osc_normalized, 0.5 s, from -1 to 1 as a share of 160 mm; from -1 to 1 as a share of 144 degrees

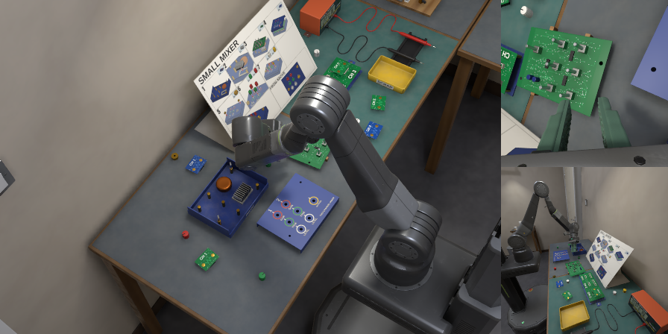R 493 -114 109, -20 -52 -83, -45 80 -40, 28. Base. Camera -75 752 1652, 34 -41 -85, -83 -56 -6

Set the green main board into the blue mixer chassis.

[-0.096, -0.283, 0.030, -0.079, 0.142, 0.256, 0.50, 0.000, 0.000, 0.000]
